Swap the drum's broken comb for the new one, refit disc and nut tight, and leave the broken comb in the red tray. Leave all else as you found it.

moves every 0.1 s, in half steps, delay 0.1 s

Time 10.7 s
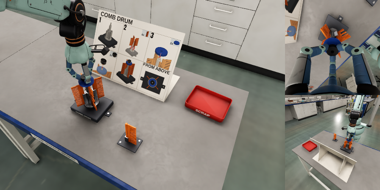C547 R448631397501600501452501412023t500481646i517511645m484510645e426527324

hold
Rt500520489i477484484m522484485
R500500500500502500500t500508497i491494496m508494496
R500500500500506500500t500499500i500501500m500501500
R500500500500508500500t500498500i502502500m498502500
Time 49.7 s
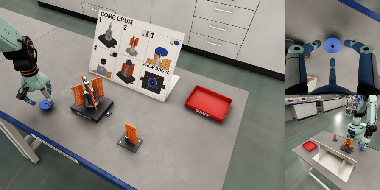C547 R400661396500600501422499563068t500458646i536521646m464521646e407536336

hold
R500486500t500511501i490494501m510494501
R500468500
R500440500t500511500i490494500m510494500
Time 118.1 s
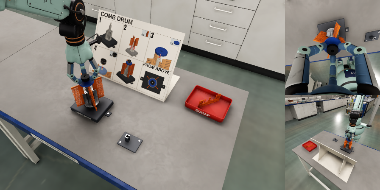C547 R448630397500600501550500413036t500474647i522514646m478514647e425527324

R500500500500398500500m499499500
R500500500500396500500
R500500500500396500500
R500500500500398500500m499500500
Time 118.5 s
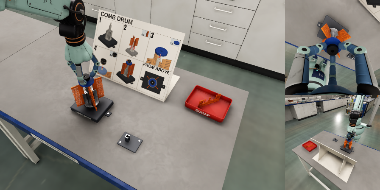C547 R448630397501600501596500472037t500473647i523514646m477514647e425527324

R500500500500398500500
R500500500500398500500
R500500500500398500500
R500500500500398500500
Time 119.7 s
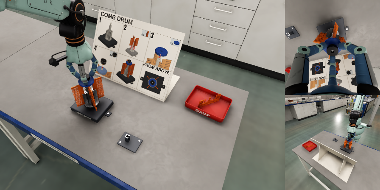C547 R448630397500600501466500594038t500473647i523514646m476514647e425527324

R500500500500400500500
R500500500500416500500
R500500500500436500500
R500500500500464500500
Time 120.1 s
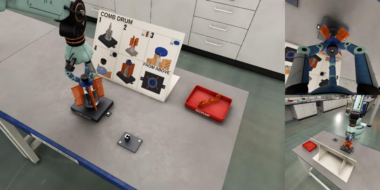C547 R448631397500600501412500548038t500473647i523514646m476514647e426527324

R500500500500488500500
hold
hold
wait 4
R500502500500502500500t500505500i497498501m505497500
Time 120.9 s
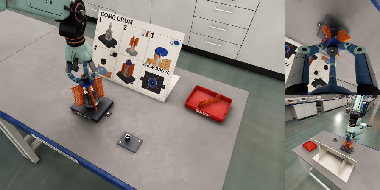C547 R448631397500600501410500543038t500473647i523514646m476514647e426527324

R500502500500504500500
R500500500500504500500t500506500i496497500m505497500
R500500500500508500500t500506500i495497500m505497500
R500500500500528500500t500500499i495497500m501499500
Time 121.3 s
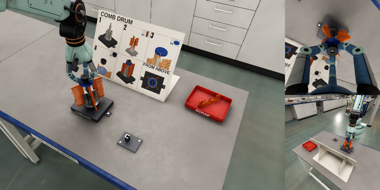C547 R448631397500600501411500545030t500477647i520512647m480511647e426527324

R500500500500552500500t500502499i499499499m502499499
R500500500500576500500t500516493i482490490m519488489
R502500501500592500500t500527486i469484478m532480477
R502500501500600500500t500529483i465482473m535478472
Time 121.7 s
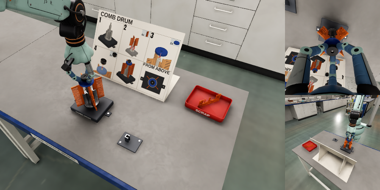C547 R448631397500600501439500579025t500480646i518509646m483512647e426527324

R500500500500602500500t500531480i461482468m537476467
R500498500500600500500t500533478i458481464m539473463
R502498501500600500500t500534476i457481462m540472460
R502498501501600498500
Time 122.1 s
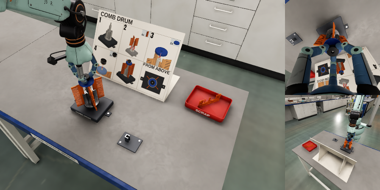C547 R448631397500600500500500600023t500482646i518507646m484513646e426527324

R502498501501598498500i457482462
R502498501500598500500
R502498501500602500500t500534477m539471460
R503498499500602500500
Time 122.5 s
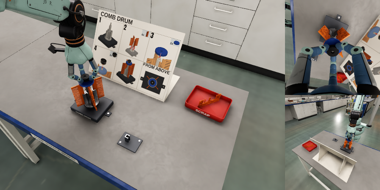C547 R448631397501600500568499573022t500482645i518507646m484513646e425527324

R503496499500598500500i456483462
R503496499500584500500
R503498499500570500500
R503496499501564498500
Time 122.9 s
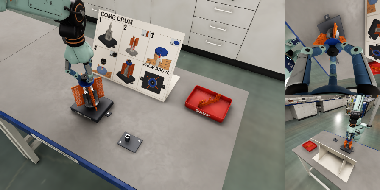C547 R448631398500600500599500511022t500482645i518508646m484512646e426528324

R502496497501564498500
R502496497500560500500i456484462m539470460
R502496497500558500500
R502496497500554500500
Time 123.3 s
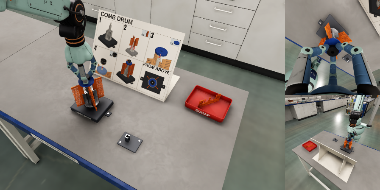C547 R448631398501600500592500461022t500482645i518508646m484512646e426528324

R502496497500548500500
R502496497500544500500
R501496498500540500500i455485462m539469459
R501496498500526500500
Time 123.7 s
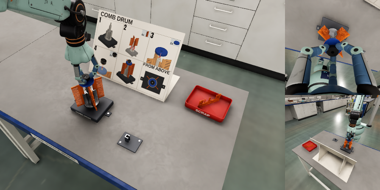C547 R448631398500600500573500431022t500482645i518507646m484512646e426528324

hold
Rt501533478i454487462m538468460
hold
R501496496501508498500
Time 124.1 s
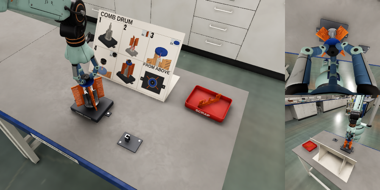C547 R448631398500600500568500426022t500482645i518507646m484512646e426528324

R501496496501536498500
R499496497500562500500t501533478i454488462m538468458
R501496498500548500500
R501496498500522500500
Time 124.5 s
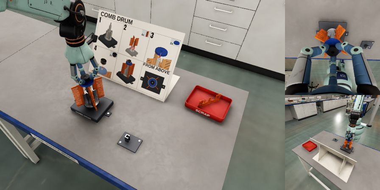C547 R448631398501600501549500413022t500482645i518507646m485513646e425527324

Rt501533478i453490462m536465459
hold
R501496496500500500500t501526485i459490470m533470467
R499496497500494500500t500509496i486496494m512489493
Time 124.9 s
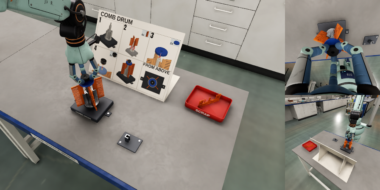C547 R448631398501600500542500409022t500482645i519506646m485514646e426528324

R499496497500488500500t500499500i501500500m499501500
R501498498500482500500t500497500i502502500m497502500
R501498498500480500500t500496500i503503500m496503500
R501498498500482500500t500483500i513511500m484507500
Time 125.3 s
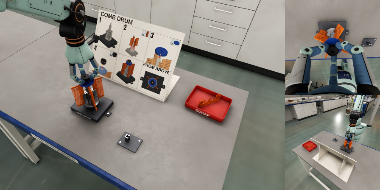C547 R448631398501600501550500413028t500479646i521506646m483515647e426527324

R500496500500486500500t500480500i514512500m484505500
R500486500500492500500t500486500i510510500m487503500
R500470500500496500500t500496500i504505500m494500500
R501444496
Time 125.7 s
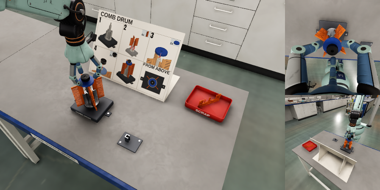C547 R448629397501600501559500419061t500460646i533518646m468520647e425526323

R501424488500498500500
R506418466500492500500
R512424443500488500500
R515430428499486502500
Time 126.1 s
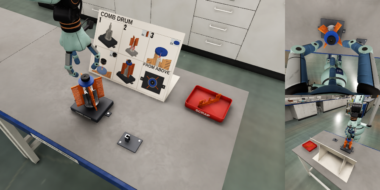C547 R449613392501600501562500422060t500462646i533519646m467519647e423519312

R515440428497486501500
R511458445498488499500
R507474464
R504488483499496502500
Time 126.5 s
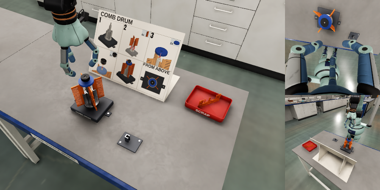C547 R452602380501600501569500427060t500462646i533519646m467519647e421513302

hold
hold
hold
hold
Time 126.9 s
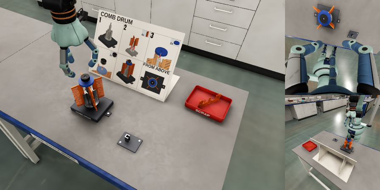C547 R452601377500600501570500429060t500462646i533519646m467519647e421512300

hold
hold
hold
hold
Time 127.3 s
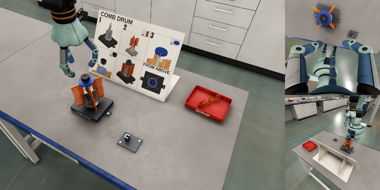C547 R452601377500600501570500429060t500462646i533519646m467519647e421512300

hold
hold
hold
hold
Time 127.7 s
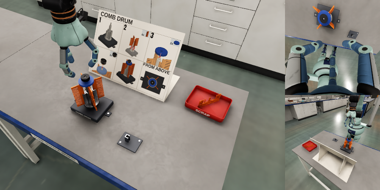C547 R452601377500600501570500429060t500462646i533519646m467519647e421512300

done
